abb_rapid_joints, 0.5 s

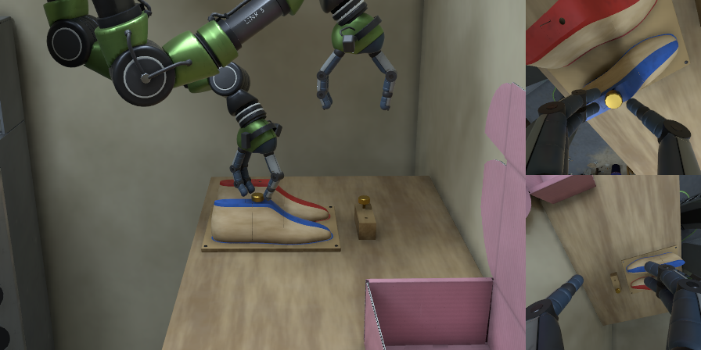R joints 7 9 113 -18 -86 -156, 542 -311 347, 0 0 -100, -81 58 0, 85, tips 0 -52 146, 12 51 147, -12 51 146. L joints -38 5 79 21 -49 148, 437 -91 117, -1 0 -100, 48 -88 -1, 36, tips 0 27 145, 12 -26 147, -12 -27 147. Torso joints 842. Base. Camera -95 -1433 669, 35 87 -34, 92 -38 -2
T_ROB_R: MoveAbsJ [6.8,9.0,113.4,-18.1,-86.3,-155.9], vmax, fine, tool0;
T_ROB_R: g_MoveTo 85.4;
T_ROB_R: Set_thumb [0.0,-51.6,145.8];
T_ROB_R: Set_index [11.5,50.9,146.6];
T_ROB_R: Set_middle [-11.5,50.9,146.3];
T_ROB_L: MoveAbsJ [-37.5,5.3,78.8,20.7,-48.8,147.6], vmax, fine, tool0;
T_ROB_L: g_MoveTo 36.2;
T_ROB_L: Set_thumb [0.0,27.1,145.0];
T_ROB_L: Set_index [11.5,-26.0,146.7];
T_ROB_L: Set_middle [-11.5,-26.5,146.9];
Set_torso [842.1];
Set_base [0.0,0.0,0.0];

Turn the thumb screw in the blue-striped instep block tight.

T_ROB_R: g_MoveTo 85.2;
T_ROB_R: Set_thumb [0.0,-51.8,145.8];
T_ROB_R: Set_index [11.5,51.2,146.6];
T_ROB_R: Set_middle [-11.5,51.0,146.2];
T_ROB_L: MoveAbsJ [-38.4,4.9,78.3,17.1,-45.7,153.5], vmax, fine, tool0;
T_ROB_L: Set_thumb [0.0,27.1,144.9];
T_ROB_L: Set_index [11.5,-26.2,146.8];
T_ROB_L: Set_middle [-11.5,-26.4,147.0];
